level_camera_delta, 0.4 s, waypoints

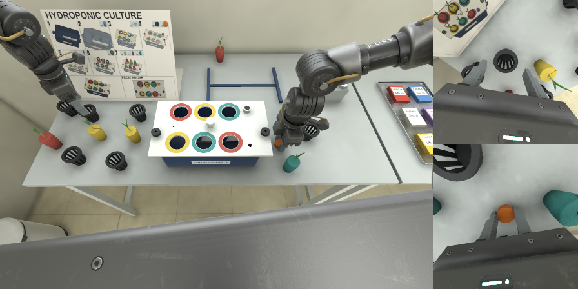R 220 579 331, 0 100 0, 5 0 -100, 34. L -469 509 446, -1 100 0, 58 0 -82, 75. Base. Camera 1444, 0 87 49, 100 0 0

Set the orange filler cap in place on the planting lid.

R499453501500466499466 L500500500 B500500500
